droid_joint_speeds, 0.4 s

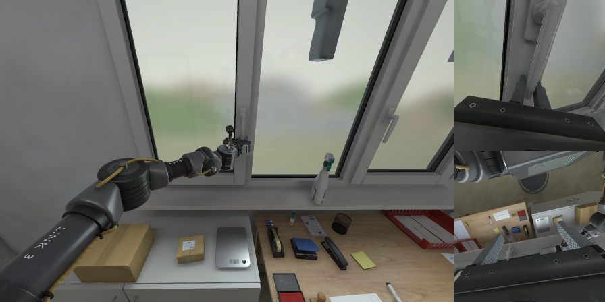R joints 169 20 -124 85 54 115 -73, 284 -129 1650, 0 0 -100, 0 100 0, 110. L joints 92 2 -99 59 2 -34 -83, 831 -80 1361, 92 -40 0, -40 -92 -1, 17. Torso joints 898. Camera 141 7 1626, 90 -1 -43, -1 -100 1

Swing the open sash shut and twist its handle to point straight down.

[-0.30, 0.10, 0.07, -0.11, -0.28, -0.08, 0.24, 0.00, 0.02, 0.19, -0.01, 0.27, 0.03, -0.13, -0.02, 0.62, 0.000]
